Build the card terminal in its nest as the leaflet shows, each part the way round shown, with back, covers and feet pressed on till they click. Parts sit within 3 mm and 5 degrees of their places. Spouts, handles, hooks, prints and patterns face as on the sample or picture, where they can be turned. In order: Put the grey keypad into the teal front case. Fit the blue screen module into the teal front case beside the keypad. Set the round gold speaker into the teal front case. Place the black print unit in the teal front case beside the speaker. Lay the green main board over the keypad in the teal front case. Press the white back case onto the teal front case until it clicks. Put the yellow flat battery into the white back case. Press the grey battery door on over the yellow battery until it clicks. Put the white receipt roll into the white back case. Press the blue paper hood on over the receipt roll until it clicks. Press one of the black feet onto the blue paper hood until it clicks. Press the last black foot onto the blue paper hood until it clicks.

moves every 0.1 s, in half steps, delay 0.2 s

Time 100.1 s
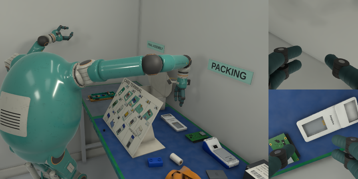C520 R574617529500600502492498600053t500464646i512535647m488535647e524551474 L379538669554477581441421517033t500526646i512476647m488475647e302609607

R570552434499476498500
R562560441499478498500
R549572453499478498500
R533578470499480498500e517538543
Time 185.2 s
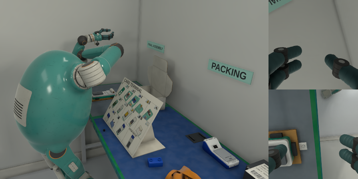C520 R417630608500600500407500464076t500453646i512546647m488546647e478554567 L460538672582477552444454569033t500526646i512476647m488475647e375617644

B484469485
B483467484
B482466484
B482465483
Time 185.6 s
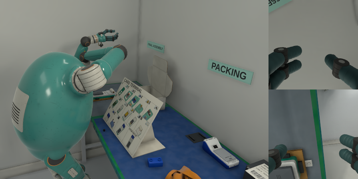C520 R425630594500600500405500468076t500453646i512546647m488546647e484554551 L470538657584477549447454571033t500526646i512476647m488475647e384617632

R499500502 B481463482
B481462482
B480462482
B480461481
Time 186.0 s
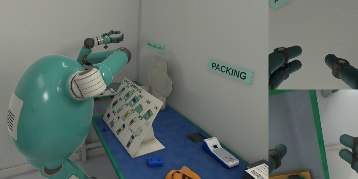C520 R433630576500600500404500473076t500453646i512546647m488546647e490554530 L481538637587477544450454574033t500526646i512476647m488475647e395617616

B479460481
B480461481
B480461481
B480461481
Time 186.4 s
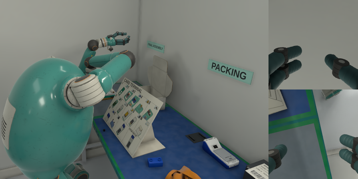C520 R441630556500600500402500478076t500453646i512546647m488546647e496554507 L493537614589477539455454577033t500526646i512476647m488475647e405617598

B480461482
B480462482
B481463482
B482465483
